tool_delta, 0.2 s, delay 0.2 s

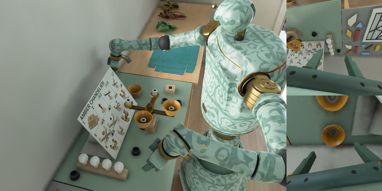R -210 908 1253, -19 98 0, -4 -1 -100, 109. L 9 723 490, -39 88 28, -57 1 -82, 62. Base. Camera 1047, -2 66 76, 100 3 0

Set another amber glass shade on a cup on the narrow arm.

R513502561500499500500 L500500500 B500500500
